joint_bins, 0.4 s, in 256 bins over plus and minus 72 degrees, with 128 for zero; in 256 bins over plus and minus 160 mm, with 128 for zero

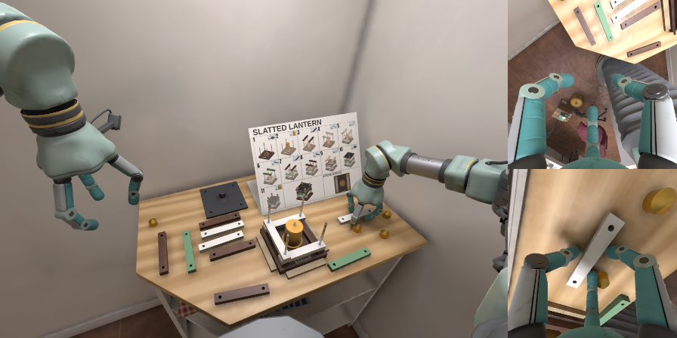R joints 78 72 -97 82 -116 85 -12, 444 -541 19, 0 0 -100, -100 4 0, 45, tips 0 -30 147, 26 15 147, -26 15 147. L joints 114 29 -91 102 -107 118 -55, 451 108 316, 0 0 -100, 0 -100 0, 63, tips 0 40 147, 35 -20 147, -34 -20 147. Torso joints 374. Base. Camera 107 -34 602, 74 -29 -61, -36 -93 0

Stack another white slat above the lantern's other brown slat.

128 128 128 128 128 128 128 61 128 134 128 122 124 128 135 124 128 128 128 128 128 128 128 128 114 128 128 128 128 128 128 128 128 128 128 128 128 128
